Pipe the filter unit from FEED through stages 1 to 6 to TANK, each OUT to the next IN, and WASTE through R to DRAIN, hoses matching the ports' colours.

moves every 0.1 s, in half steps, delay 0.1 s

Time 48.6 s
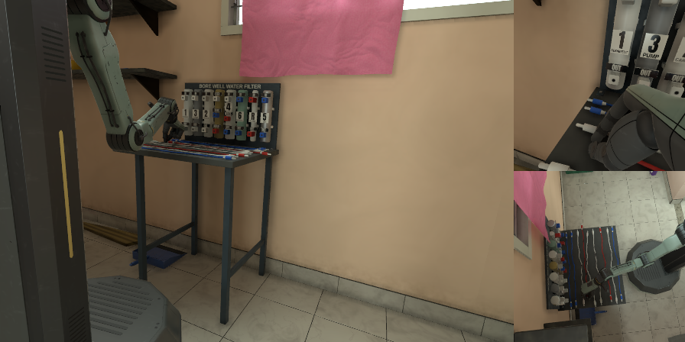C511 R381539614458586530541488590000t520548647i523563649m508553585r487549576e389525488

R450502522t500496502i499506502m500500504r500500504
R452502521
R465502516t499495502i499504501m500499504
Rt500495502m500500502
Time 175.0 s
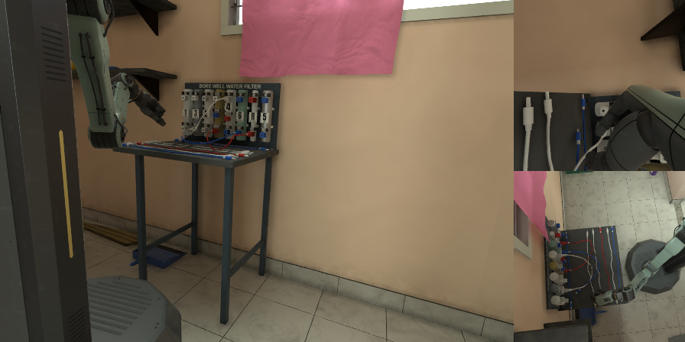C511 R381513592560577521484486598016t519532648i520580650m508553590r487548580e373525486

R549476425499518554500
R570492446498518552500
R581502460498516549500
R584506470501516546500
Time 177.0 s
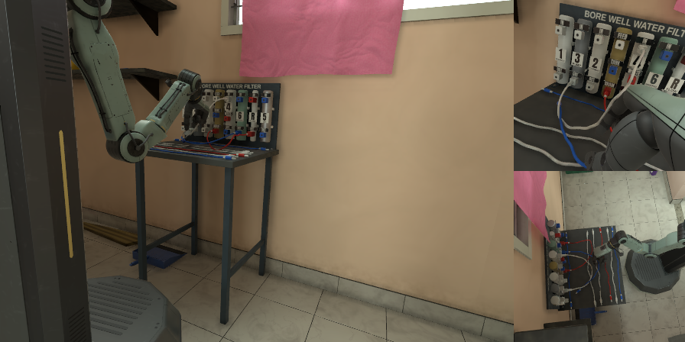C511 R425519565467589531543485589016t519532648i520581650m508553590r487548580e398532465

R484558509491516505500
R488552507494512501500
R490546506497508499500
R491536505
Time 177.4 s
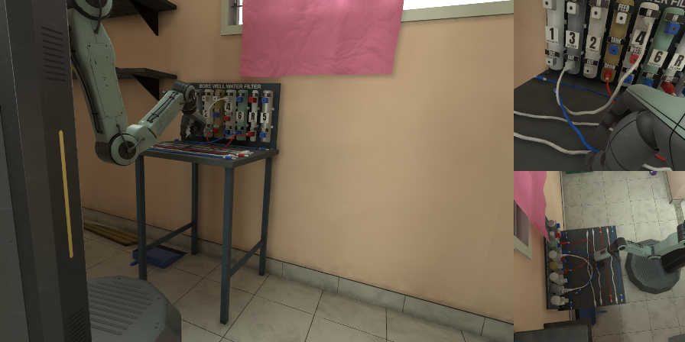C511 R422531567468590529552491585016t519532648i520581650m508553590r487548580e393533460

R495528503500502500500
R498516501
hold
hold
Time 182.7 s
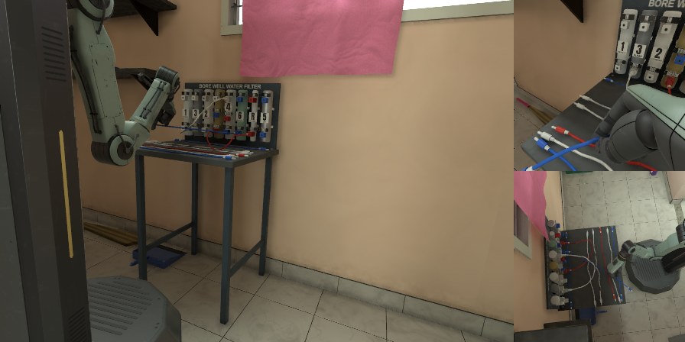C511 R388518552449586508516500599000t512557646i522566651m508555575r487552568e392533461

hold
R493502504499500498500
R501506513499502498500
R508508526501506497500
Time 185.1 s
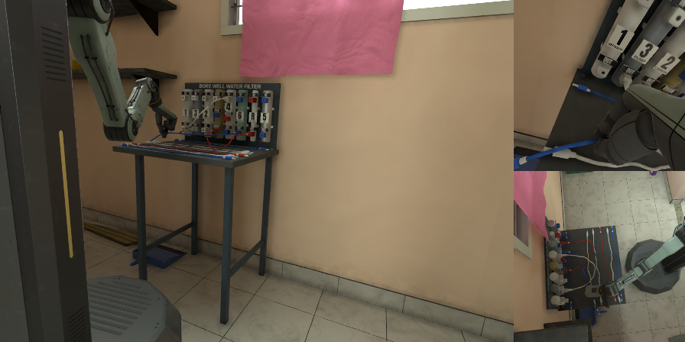C511 R382532605489599509563500578000t513553647i523563651m508555575r487552568e379518499

R500504523500506500500
R497508548500514500500
R498510557500516500500
R499514551500514500500
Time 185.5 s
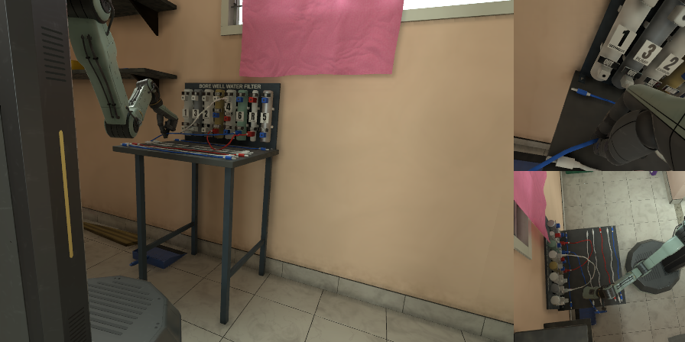C511 R382533613490599509569500573000t513553647i523563651m508555575r487552568e378514506

R499518538
R497522527503502501500
R497516515
hold
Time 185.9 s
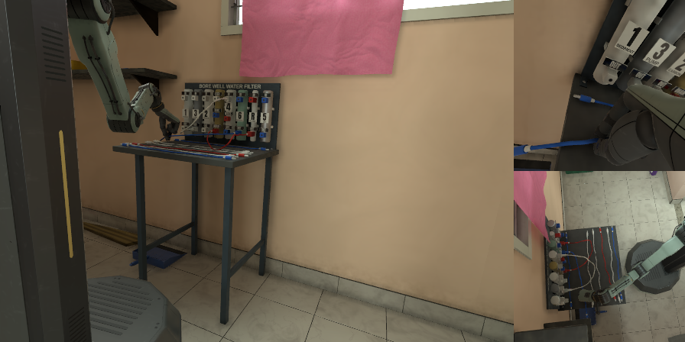C511 R382537620490599510571500570000t513553647i523563651m508555575r487552568e378511509

hold
hold
hold
hold
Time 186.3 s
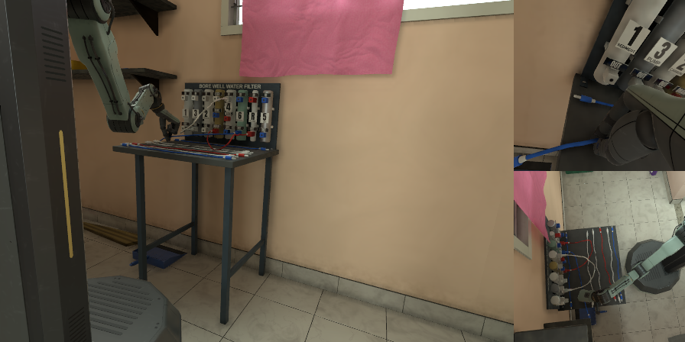C511 R382537620490599510571500570000t513553647i523563651m508555575r487552568e378511509

R497498499t507499500i501496498m500499504r500498503
R497496499t507488502i499507500m500497509r500497508
Rt507483502i498515500m500498513r500499508
R500496500t504483501i497516500r500499507
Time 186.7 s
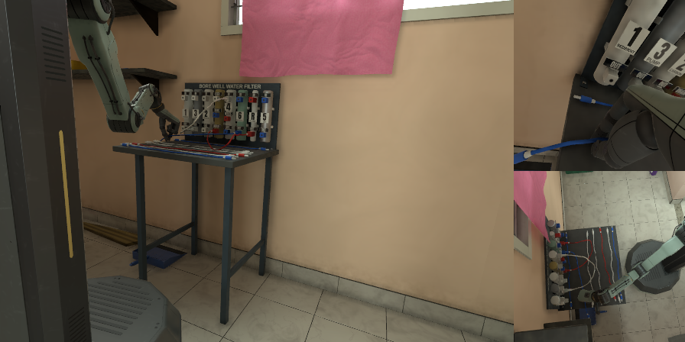C511 R382537620490599510571500570000t519543649i522569650m508552584r487549575e378511509

R500494500t501491500m500500503r500499505
R496478500t500497500i500503500m500501502
R490462503501498502500
R479462508509490511500
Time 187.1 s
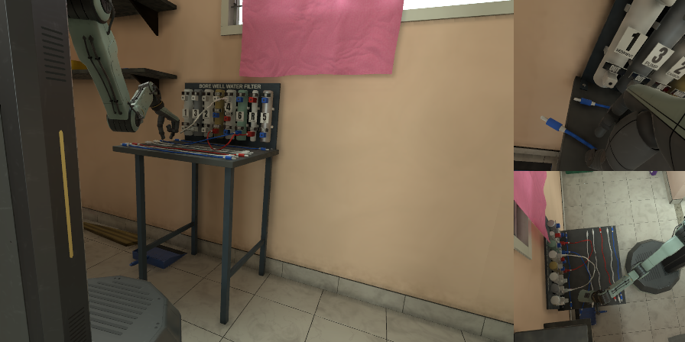C511 R381532620489599511571500571012t520534649i521578650m508553589r487548579e377510511

R468474512515480522500
R462486515521474529500
R462494515525474532500
R476500507518484520500
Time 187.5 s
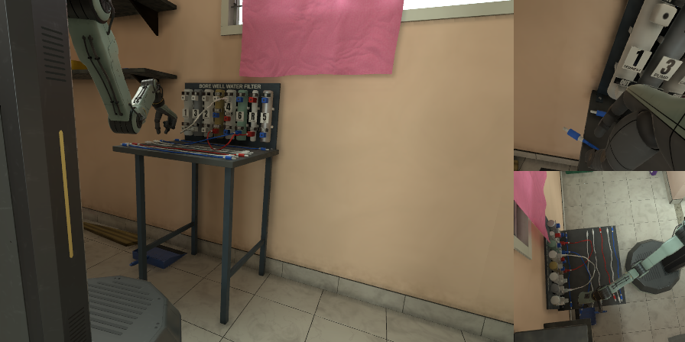C511 R372528624469593521558501582012t520534649i521578650m508553590r487548579e381513507

R492500502507494508500
hold
R500500500501500502500
hold
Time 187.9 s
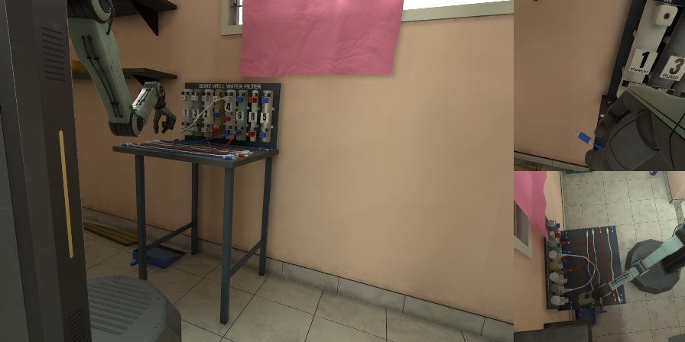C511 R371528624465591523555500583012t520534649i521578650m508553590r487548579e381514505

R500498500500502500500
R503480505500508500500
R505468513501518502500
R509496523501532502500
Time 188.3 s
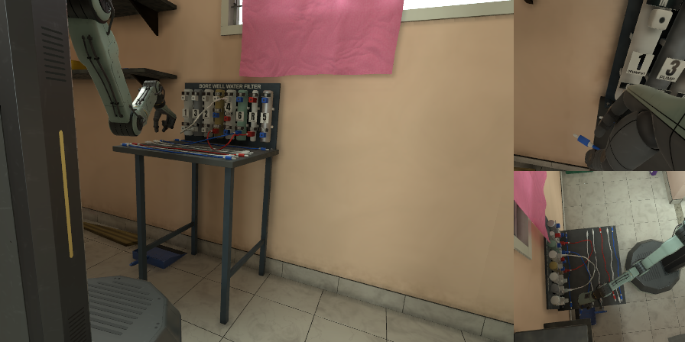C511 R372524626466590526561500579012t520534649i521578650m508553590r487548579e381513507

R510536529501538502500
R505534520503526501500
R502512508
hold
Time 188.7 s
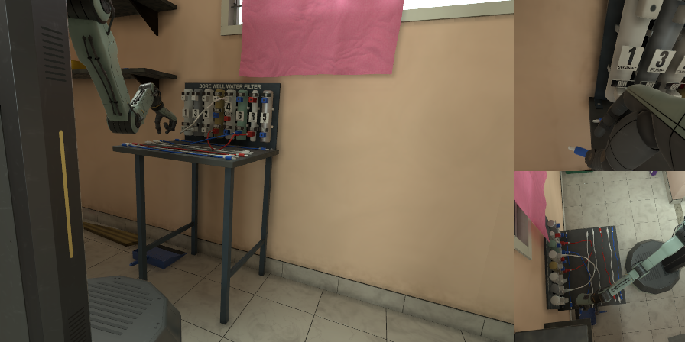C511 R373529630471590533575500567012t520534649i521578650m508553590r487548579e378512508

hold
R496526505501502502500
R492550509505504504500
R489550509
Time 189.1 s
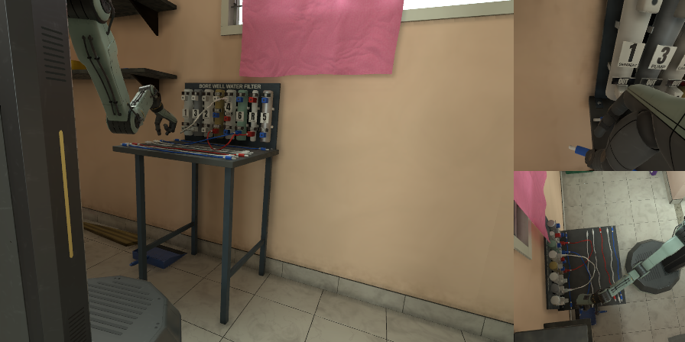C511 R372535631470589535576500565012t520534649i521578650m508553590r487548579e378513507

R489536509
R492528509
R493524508
R496514505
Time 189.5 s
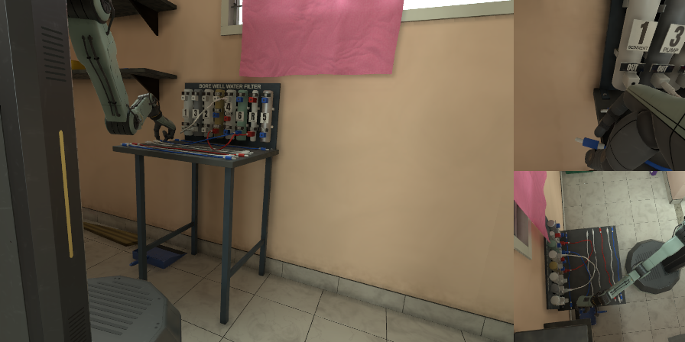C511 R370541633470588535576500565012t520534649i521577650m508553590r487548579e377513507

hold
Ri499501500
hold
Rt500503500i500499500
Rt500506500i500496500
hold
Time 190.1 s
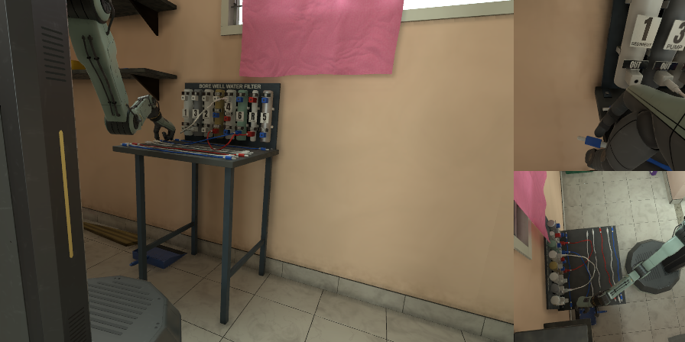C511 R370542633470588536576500565008t520537649i521576650m508553590r487548579e377513507

Rt499505500i500495500
Rt500505500i501495500
Rt500505500i501495500
Rt500501499i500499499
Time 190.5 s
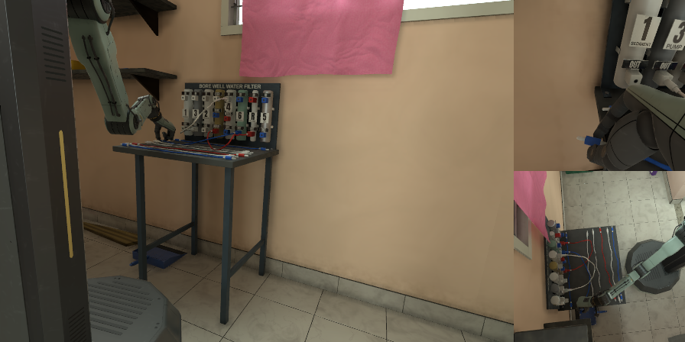C511 R370542633470588536576500565001t519542649i521572651m508553590r487548579e377513507

Rt501508497i501492497m500500498r500500499
Rt501515495i502486495m500499496r500500496
Rt502519494i503482494
R500500500t502518494m500500496r500500496
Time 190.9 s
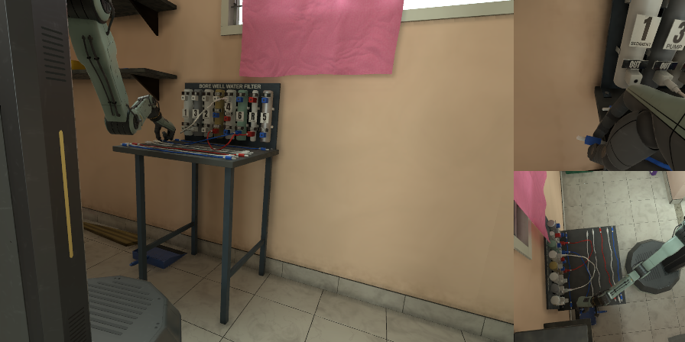C511 R370542633470588536576500565000t519543648i521570650m508552587r487548576e377513507

Rm500500496r500500497
Rm500500496r500500497
Rm500500496r500501497
hold
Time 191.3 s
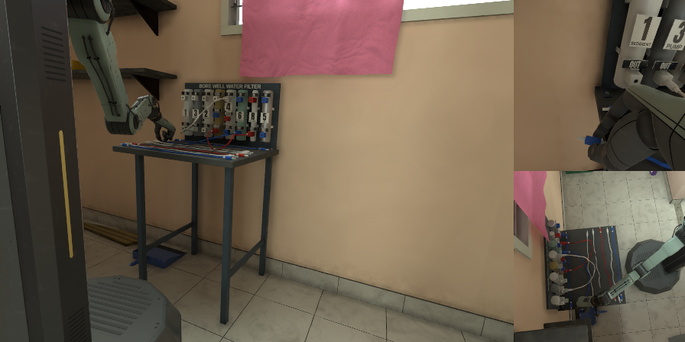C511 R370542633470588536576500565000t519543648i521570650m508552582r487549572e377513507

R500498500m500500496r500501497
R500486500
R500468496m500500497r500501497
R497450479499502498500
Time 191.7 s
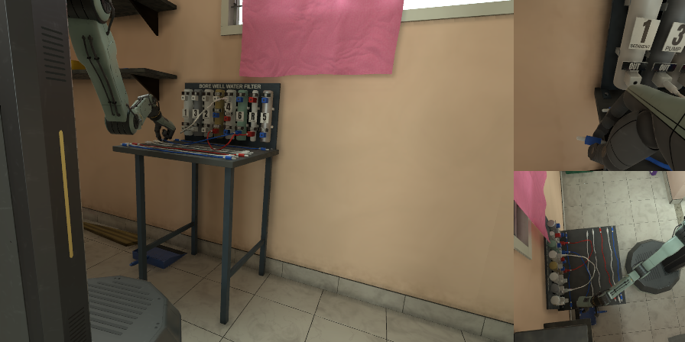C511 R370539633470588536576500565000t519543648i521570650m509553578r487550569e377513507

R494442453497506495500m500501498r500501498
R488450419498510492500
R484466392497514490500
R483476378497516490500
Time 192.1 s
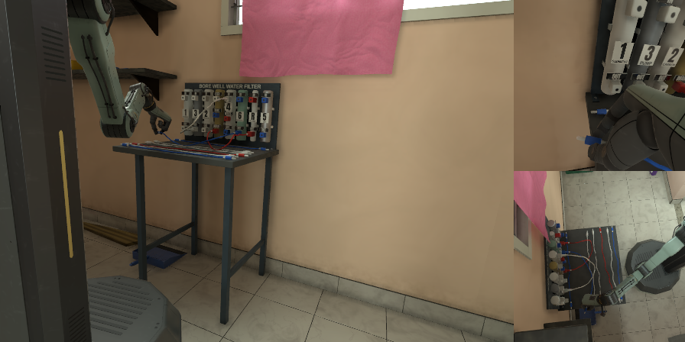C511 R368528617477590537580497559000t519543648i521570650m509554576r487551567e374518499

R484476376497518490500
R486476376498522492500
R489478377500524496500
R500480375502526496500
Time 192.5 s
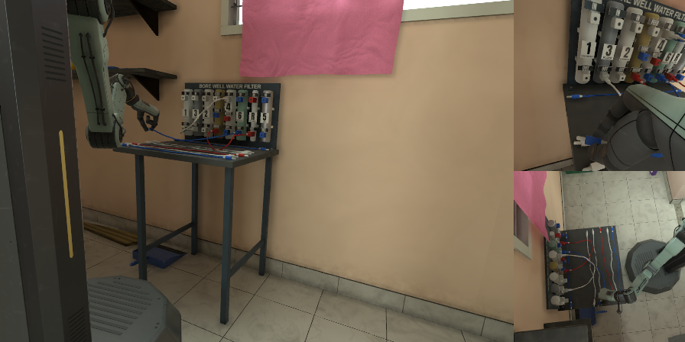C511 R366523590487591540588492546000t519544648i521570650m509554576r487551567e371526484

R514480376503526498500
R535482385505528497500
R555486395505530497500
R577486414506530494500t504517494r499501500
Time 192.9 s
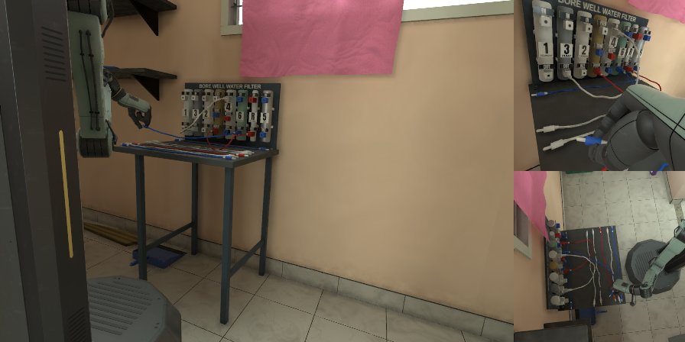C511 R373519565498588547596488526000t518544648i521570650m509554576r487551567e373531469

R597484440508530493500
R605480481506532494500
R605474522506534494500
R599468556504534495500
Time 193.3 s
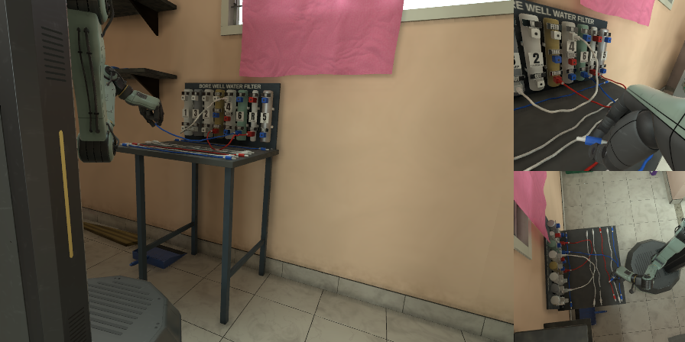C511 R395514560512586550599484503000t519544648i521570650m509554576r486552567e377532468

R590466575502532496500
R584466586503530498500
R580466588503528498500
R580464588503528498500
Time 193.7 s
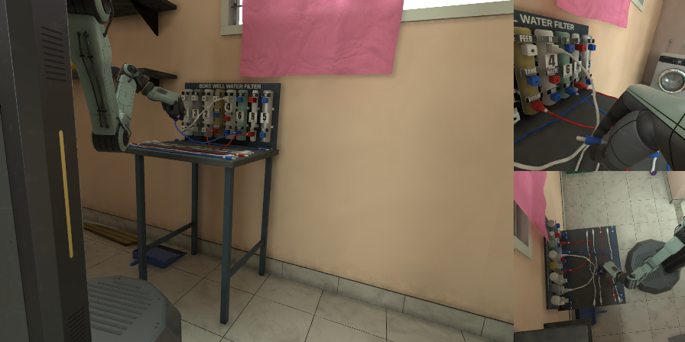C511 R414507577524585548597484481000t519544648i521570650m509554576r486552567e379524489

R579466589505526497500
R576472588504524495500
R570480585502520496500
R556494581503514498500
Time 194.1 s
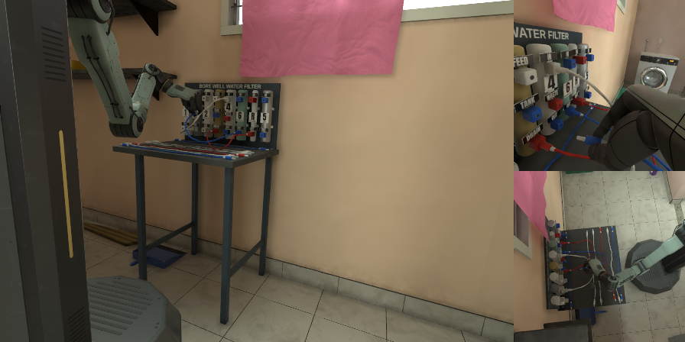C511 R431501596534583544591482464000t519544648i521570650m509554576r486552567e383512509

R544508576
R532510564502502499500
R523506549
R512502528
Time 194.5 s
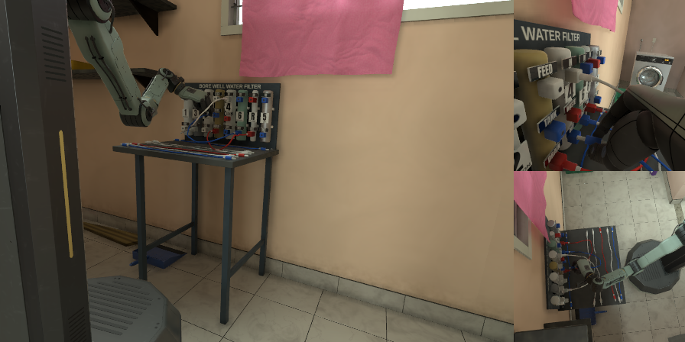C511 R439503609535583544590482460000t519544648i521570650m509554576r486552567e387504518

hold
hold
hold
R500498507500508500500
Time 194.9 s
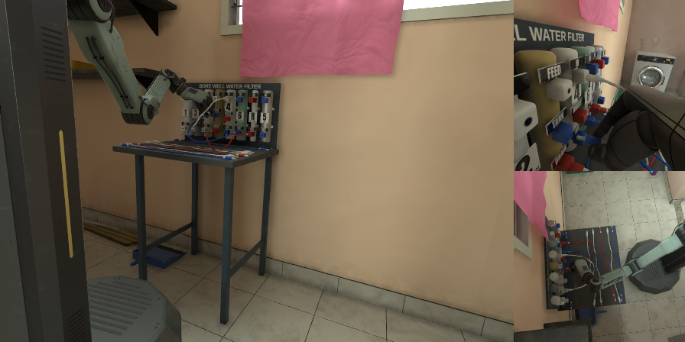C511 R439503610535583544590483460000t519544648i521570650m509554576r486552567e387503518

R500498512498516501500
R500498512498512501500
R501500509
R504500507
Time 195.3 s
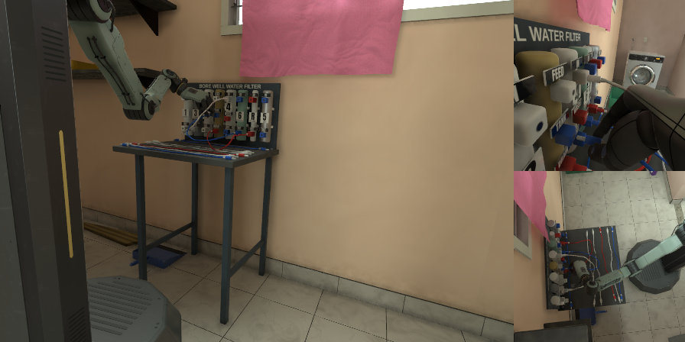C511 R439503613538583540587482454000t519544648i521570650m509554576r486552567e387499522

R504498507
R503498510
R503500510
R503500505
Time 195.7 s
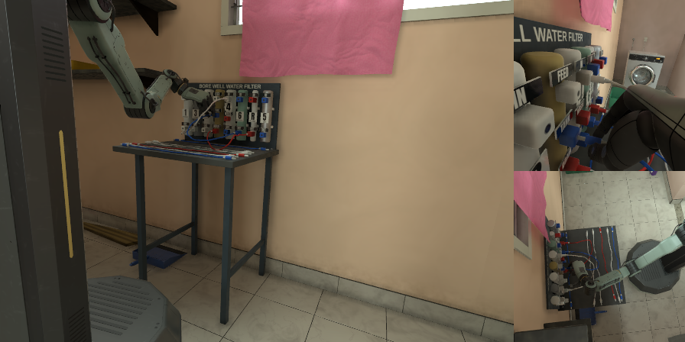C511 R440502615538583540587483454000t519544648i521570650m509554576r486552567e387497524

hold
hold
hold
R500500504
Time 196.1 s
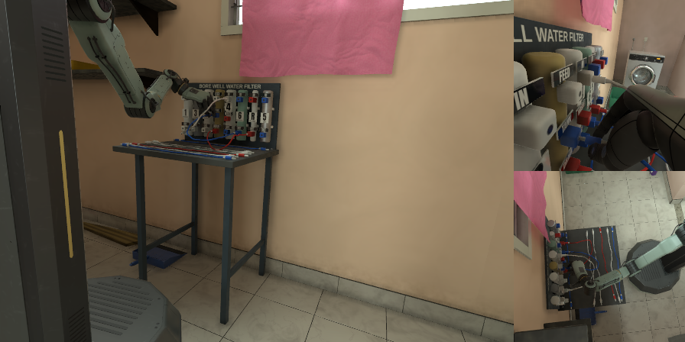C511 R440502615538583541587483454000t519544648i521570650m509554576r486552567e387497524

R502500508
R503500510t504517494i503482493
R504500511500500500500
R504500514
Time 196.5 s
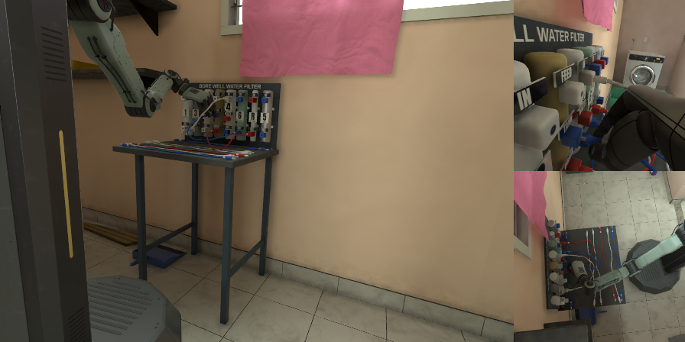C511 R440502615538583540587482453000t518544648i521571650m509554576r486552567e387496525

R504500514
hold
R501500506
hold
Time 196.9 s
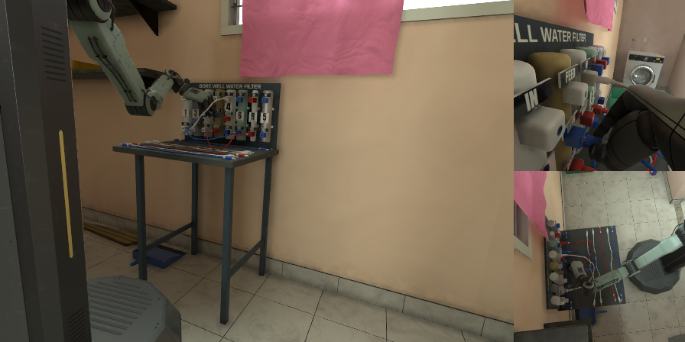C511 R441502616539583540587482453000t519545648i521571650m509554576r486552567e387495525

hold
R501500506500500500500t503508498i502490497
R500500504t500499500i500499500
Ri500501500
R501502502
R499500498t501500500
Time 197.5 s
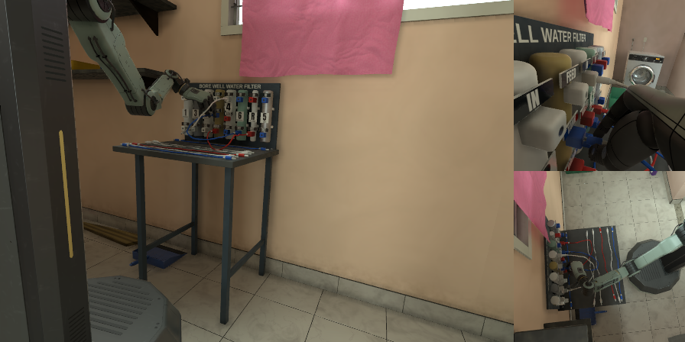C511 R441502617539583540587482453002t518543648i521573650m509554576r486552567e387495525

R498500497t501499500i500501500
R497500488500496500500t500497500i499502500
R498500480502490499500i500502499
R496498477502488499500
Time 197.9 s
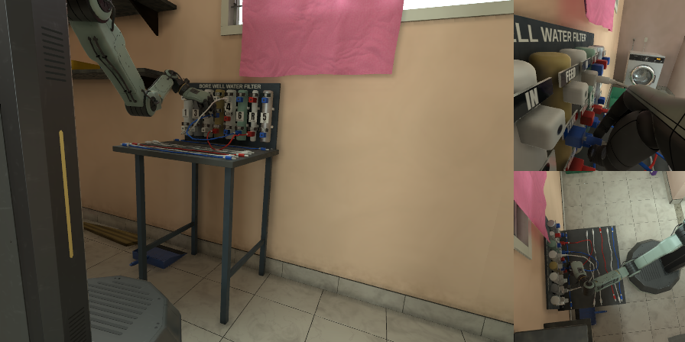C511 R440502615538583541588482455004t519540648i521574650m509554576r486552567e387498523

R496498477502490499500i500499500
Ri500499501m500500502r500499502
R501500497t501498500i500500501m500499506r501497507
Rm500499505r501497508
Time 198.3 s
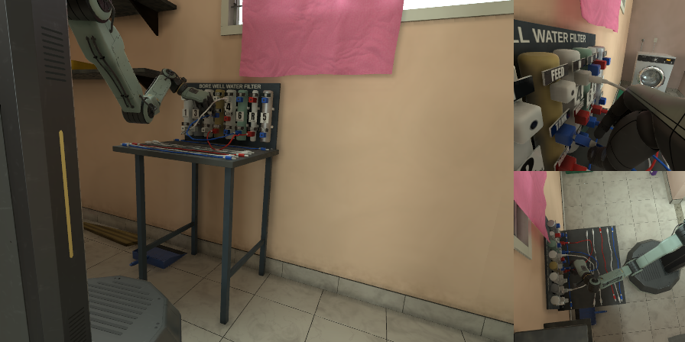C511 R440502612535582544590482460005t518540648i521575650m509553577r486551568e387502519

Rm499499508r501498508
R499500498t500501501i500497500m499500509r500499506
R497502499t500504501i500494500r500500504
R497502499t500505500i500494500
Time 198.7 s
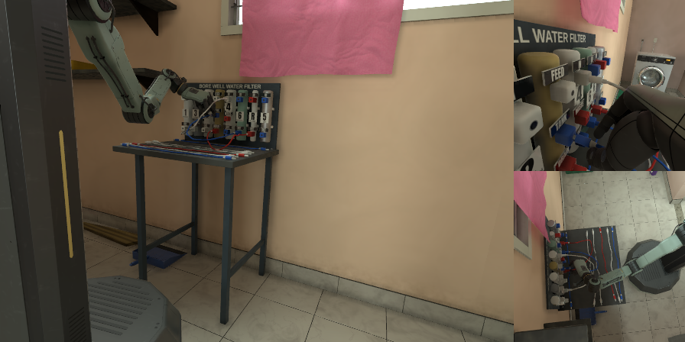C511 R439502612536582544590482460006t519538649i521574651m508552588r487548578e387502519

R498502501t500506500i501493500
Rt500506500i501493500
R501500502t500505500i501493500
Rt501513496i502485495m500500499r500500499
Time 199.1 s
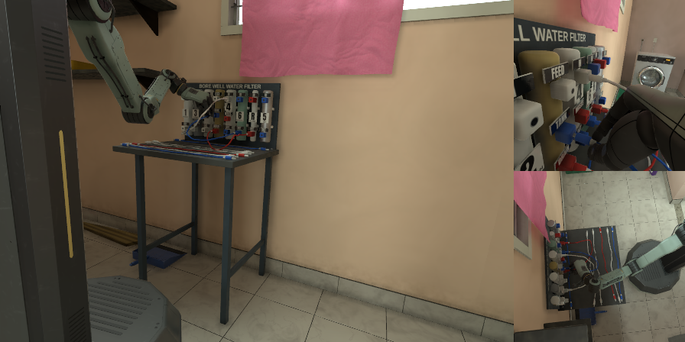C511 R439503612536582544590482460000t519543650i522567652m508552589r487548580e387502519

R500500504t503527490i505472489m500500496r500500496
R501500509t505536484i507463482
R500498512m500500496r500500496
R500498516m500500496r500500497
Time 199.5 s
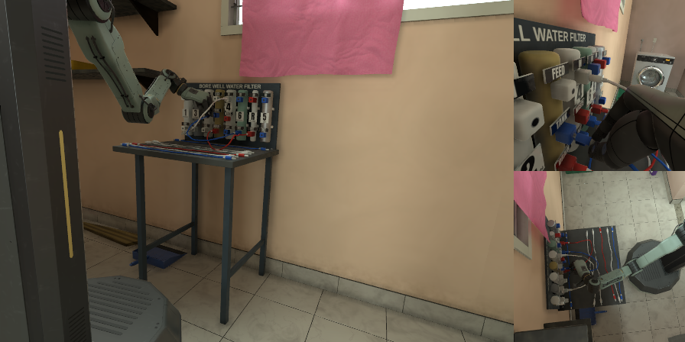C511 R439502612536583544590482460000t519545649i522566651m508553586r487548576e387502520

R503498521r500500497
R503498526m500500496r500500497
R503500529m501500496r500501497
R502500531
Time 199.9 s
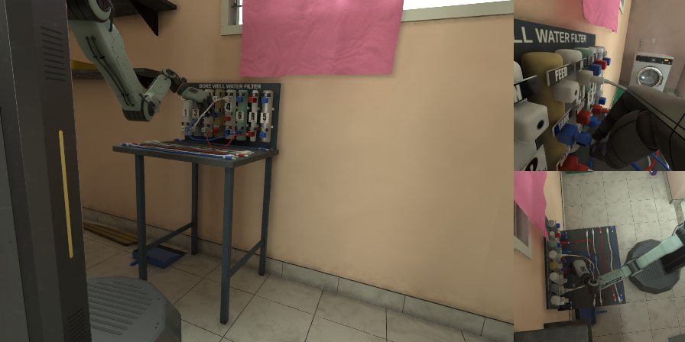C511 R439502613536583543589482459000t517546648i522567651m508553581r487549572e387500521

R504502530m500500497r500501497
hold
R500500523503494501500m500501497r500501498
hold
